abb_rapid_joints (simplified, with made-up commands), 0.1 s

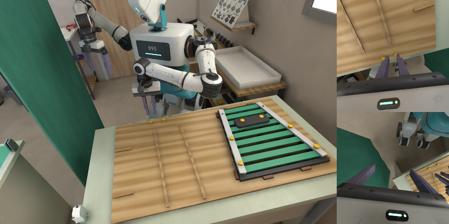R joints -11 130 38 124 -45 84 -130, 312 -250 265, 0 0 -100, 0 100 0, 128. L joints 84 29 -78 118 -91 100 118, 361 77 106, 0 0 -100, 50 -86 0, 27. Torso joints 263. Base. Camera 960 561 724, -65 -41 -64, -46 88 -10
T_ROB_R: MoveAbsJ [-11.4,130.1,38.4,124.2,-45.4,84.3,-130.1], v10, fine, tool0;
T_ROB_R: g_MoveTo 128.0;
T_ROB_L: MoveAbsJ [83.6,28.7,-78.0,117.7,-90.9,100.3,118.4], v10, fine, tool0;
T_ROB_L: g_MoveTo 26.7;
Set_torso [263.4];
Set_base [0.0,0.0,0.0];

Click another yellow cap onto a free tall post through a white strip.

T_ROB_R: MoveAbsJ [-11.6,130.2,38.4,124.1,-45.5,84.2,-130.2], v150, fine, tool0;
T_ROB_L: MoveAbsJ [83.6,28.8,-78.0,117.6,-91.0,100.3,118.3], v300, fine, tool0;
Set_base [-29.2,-0.7,3.8];
